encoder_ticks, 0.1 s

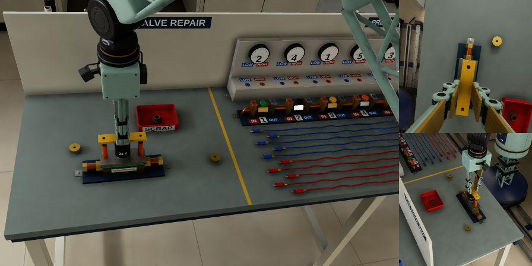R joints -39 45 89 0 46 -51, 701 536 157, 0 0 -100, 100 -1 0, 27. Torso joints 157. Camera 5 567 876, 66 -23 -71, -21 -97 12
1609,2561,3064,2048,2567,1467,27,157

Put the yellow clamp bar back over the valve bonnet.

1608,2566,3069,2047,2555,1468,0,157
